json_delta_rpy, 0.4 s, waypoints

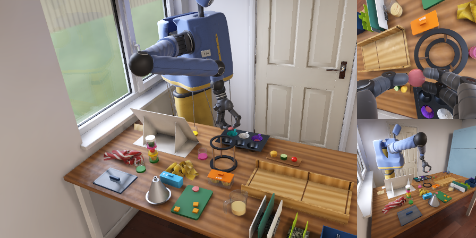R 620 -232 234, 43 1 -90, -88 -24 -41, 27, tips 0 -27 159, 15 22 160, -15 22 160. Base. Camera 1797 -1179 1132, -78 41 -47, 51 85 -10

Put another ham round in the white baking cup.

{"arm": {"position": {"x": -30.9, "y": 124.9, "z": -33.3}, "rotation": {"roll": 2.0, "pitch": 5.6, "yaw": 5.7}, "grip": 0.15, "thumb": {"thumb_x": 0.0, "thumb_y": 2.0, "thumb_z": -0.6}, "index": {"index_x": 0.0, "index_y": -1.1, "index_z": -0.6}, "middle": {"middle_x": 0.0, "middle_y": -1.8, "middle_z": -0.6}}}
